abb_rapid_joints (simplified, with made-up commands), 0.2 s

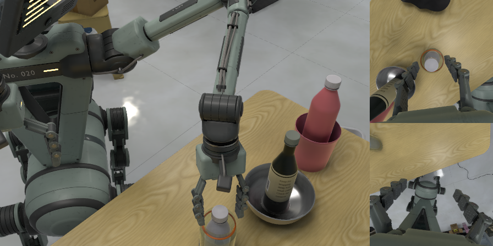R joints 135 15 -102 81 -48 98 -115, 481 10 1053, 0 0 -100, 0 -100 0, 116. L joints -24 127 23 103 117 -67 26, 544 362 891, 21 -1 -98, 0 -100 1, 70. Torso joints 242. Camera 968 192 1573, -71 16 -69, 22 97 0
T_ROB_R: MoveAbsJ [134.5,15.0,-101.6,81.3,-47.9,97.9,-115.1], v10, fine, tool0;
T_ROB_R: g_MoveTo 116.0;
T_ROB_L: MoveAbsJ [-23.7,127.1,22.9,103.3,117.0,-66.8,26.3], v10, fine, tool0;
T_ROB_L: g_MoveTo 69.6;
Set_torso [242.0];

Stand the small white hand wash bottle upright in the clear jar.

T_ROB_R: MoveAbsJ [134.6,15.1,-101.6,81.4,-47.9,97.9,-115.1], v10, fine, tool0;
T_ROB_L: MoveAbsJ [-23.0,127.1,23.1,103.1,117.3,-67.6,26.1], v40, fine, tool0;
